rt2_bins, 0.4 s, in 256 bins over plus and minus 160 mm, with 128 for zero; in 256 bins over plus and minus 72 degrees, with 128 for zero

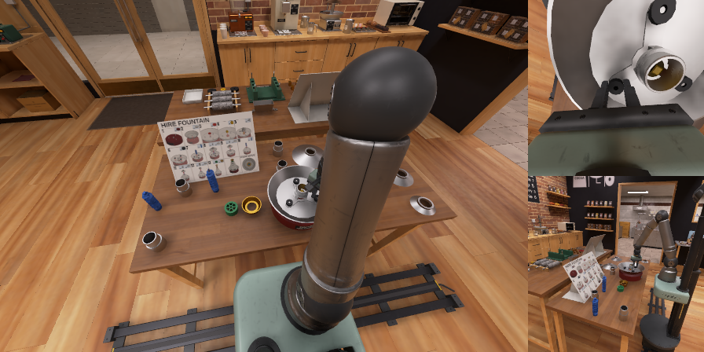R 356 -140 98, 0 -1 -100, 84 55 -1, 27. Base. Camera 8 138 709, 63 -10 -77, -16 -99 0

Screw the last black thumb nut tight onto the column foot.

0 128 128 128 128 127 41 254 128 128 128
